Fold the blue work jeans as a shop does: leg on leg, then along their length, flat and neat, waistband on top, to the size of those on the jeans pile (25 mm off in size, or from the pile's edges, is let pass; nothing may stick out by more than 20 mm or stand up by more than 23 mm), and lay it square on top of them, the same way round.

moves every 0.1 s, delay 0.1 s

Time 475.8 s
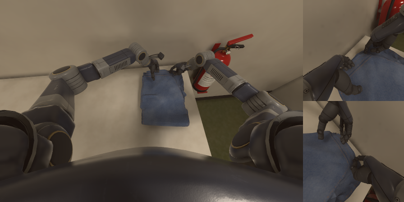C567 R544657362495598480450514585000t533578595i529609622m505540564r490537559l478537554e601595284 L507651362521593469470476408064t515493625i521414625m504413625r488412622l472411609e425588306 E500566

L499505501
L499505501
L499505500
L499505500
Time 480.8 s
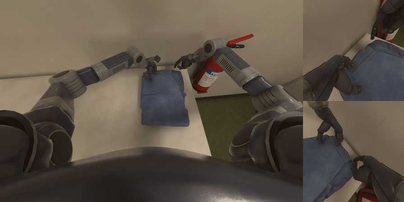C567 R550643362497597477450519585000t533578595i529610622m505540564r490537559l478537554e605588285 L504655362521593470470477407064t515493625i521414625m504413625r487413622l472411609e423590304 E500566

hold
R495499499
R491500499
R487501499501500500500 Li500499500
R484501500
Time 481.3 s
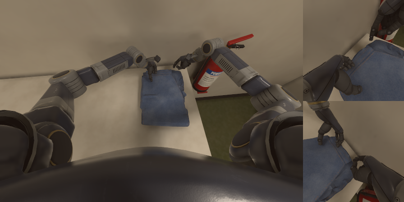C567 R547644362497597477451519585000t533578595i529610622m505540564r490537559l478537554e605588286 L504655362521593470470477407064t515493625i521414625m504413625r487413622l472411609e423590304 E500566

R485502500501500501500
R488504500
R491507500
R494509500 Lm500501500
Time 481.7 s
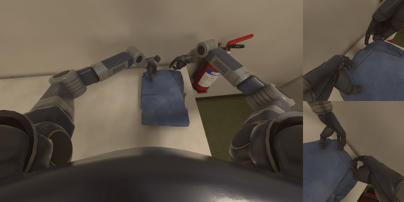C567 R541646362496598478450517585000t533578595i529610622m505540564r490537559l478537554e602590288 L504655362521593470470477407064t515493625i521414625m504413625r487413622l472411609e423590304 E500566

R496509499
R497508499
hold
Li499498501
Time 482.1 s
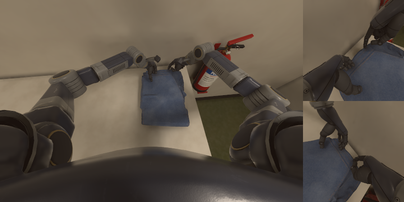C567 R540649362496598478450517585000t533578595i529610622m505540564r490537559l478537554e601591288 L504655362521593470470477407064t515493625i521414625m504413625r487413622l472411609e423590303 E500566

hold
hold
R500500499
R500502499
R499504500
